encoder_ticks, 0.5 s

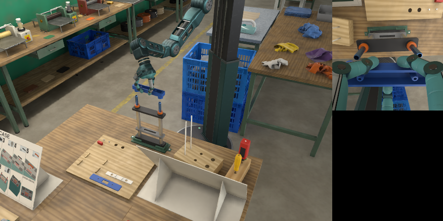R joints -26 50 68 38 -102 121, 550 299 391, 0 -1 -100, 15 -99 1, 42, tips 0 -26 152, 24 14 151, -30 17 152. Torso joints 784. Base. Camera 923 1508 1166, -30 -75 -59, -92 38 -2
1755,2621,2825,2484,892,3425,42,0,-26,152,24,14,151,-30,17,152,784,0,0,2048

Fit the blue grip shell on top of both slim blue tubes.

1759,2608,2852,2491,877,3436,27,0,-23,151,20,16,152,-21,10,149,784,0,0,2048
